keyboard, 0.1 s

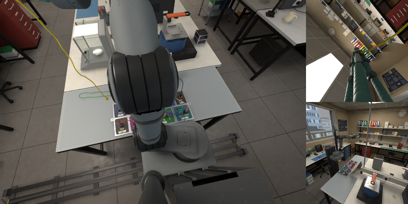R -355 113 365, -100 4 9, 4 100 -1, 15. Base. Camera 1709, 0 89 46, 100 0 0

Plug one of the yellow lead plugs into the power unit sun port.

> a25 f3 s8 q2 x5
